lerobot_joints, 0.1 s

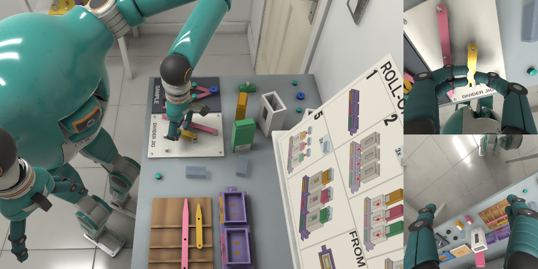R joints 23 127 32 121 133 -92 -40, 340 -278 210, 0 0 -100, 0 100 0, 126, tips 0 -75 146, 12 74 147, -12 74 147. L joints 130 66 -95 132 -78 72 7, 369 117 35, -1 -1 -100, 15 -99 0, 8, tips 0 14 130, 12 -11 131, -12 -11 131. Torso joints 386. Base. Camera 707 -352 823, -29 50 -81, 87 49 -1
{"right_j1.pos": 23.1, "right_j2.pos": 126.5, "right_j3.pos": 32.4, "right_j4.pos": 121.2, "right_j5.pos": 133.2, "right_j6.pos": -91.8, "right_j7.pos": -39.9, "right_grip.pos": 100, "right_thumb_x.pos": 0.0, "right_thumb_y.pos": -74.9, "right_thumb_z.pos": 145.6, "right_index_x.pos": 11.5, "right_index_y.pos": 73.6, "right_index_z.pos": 146.7, "right_middle_x.pos": -11.5, "right_middle_y.pos": 73.6, "right_middle_z.pos": 146.7, "left_j1.pos": 130.4, "left_j2.pos": 66.4, "left_j3.pos": -95.2, "left_j4.pos": 131.7, "left_j5.pos": -77.6, "left_j6.pos": 72.3, "left_j7.pos": 7.5, "left_grip.pos": 6, "left_thumb_x.pos": 0.0, "left_thumb_y.pos": 13.5, "left_thumb_z.pos": 130.1, "left_index_x.pos": 11.5, "left_index_y.pos": -11.4, "left_index_z.pos": 130.7, "left_middle_x.pos": -11.5, "left_middle_y.pos": -11.4, "left_middle_z.pos": 130.7, "t1.pos": 386.2, "forward.pos": 0.0, "left.pos": 0.0, "turn_left.pos": 0.0}

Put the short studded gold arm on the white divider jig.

{"right_j1.pos": 23.1, "right_j2.pos": 126.6, "right_j3.pos": 32.4, "right_j4.pos": 121.2, "right_j5.pos": 133.2, "right_j6.pos": -91.8, "right_j7.pos": -39.9, "right_grip.pos": 100, "right_thumb_x.pos": 0.0, "right_thumb_y.pos": -74.9, "right_thumb_z.pos": 145.6, "right_index_x.pos": 11.5, "right_index_y.pos": 73.6, "right_index_z.pos": 146.8, "right_middle_x.pos": -11.5, "right_middle_y.pos": 73.6, "right_middle_z.pos": 146.8, "left_j1.pos": 130.0, "left_j2.pos": 66.2, "left_j3.pos": -95.4, "left_j4.pos": 131.6, "left_j5.pos": -78.0, "left_j6.pos": 72.1, "left_j7.pos": 7.7, "left_grip.pos": 0, "left_thumb_x.pos": 0.0, "left_thumb_y.pos": 7.0, "left_thumb_z.pos": 126.3, "left_index_x.pos": 11.5, "left_index_y.pos": -6.4, "left_index_z.pos": 128.1, "left_middle_x.pos": -11.5, "left_middle_y.pos": -7.9, "left_middle_z.pos": 128.7, "t1.pos": 386.2, "forward.pos": 0.0, "left.pos": 0.0, "turn_left.pos": 0.0}
